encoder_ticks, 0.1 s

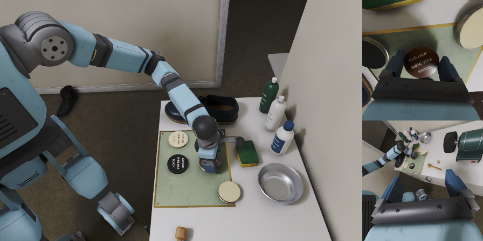R joints 50 20 -30 110 -99 79 4, 564 -48 421, 13 88 -47, 89 -31 -34, 94. L joints -4 51 -5 110 -137 87 48, 459 512 42, 15 9 -98, 49 -87 0, 77. Torso joints 405. Camera 718 160 781, -49 42 -77, 70 71 -6
2616,2276,1709,3303,923,2942,2093,94,1997,2633,1987,3300,488,3042,2595,77,405

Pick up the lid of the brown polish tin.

2616,2276,1709,3303,923,2942,2093,94,1991,2632,1987,3305,480,3037,2600,66,405
